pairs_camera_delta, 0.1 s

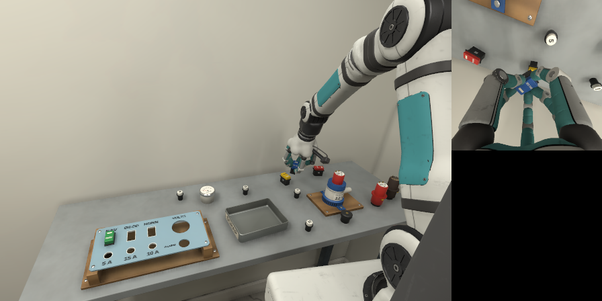R 268 53 966, -4 68 73, -94 -27 20, 18, tips 0 -17 144, 24 -8 147, 8 15 144, -8 16 144, -25 -9 147. Base. Camera 590, 2 -89 -46

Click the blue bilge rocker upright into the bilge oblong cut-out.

position x=-49 y=+0 z=-32 rotation rx=+8.4 ry=-3.9 rz=+0.1 grip=-15 thumb thumb_x=+0 thumb_y=+15 thumb_z=-10 index index_x=-31 index_y=+11 index_z=-21 middle middle_x=-2 middle_y=-20 middle_z=-10 ring ring_x=+3 ring_y=-23 ring_z=-13 little little_x=+32 little_y=+11 little_z=-20 | base forward=+0 left=+0 turn_left=+0.0
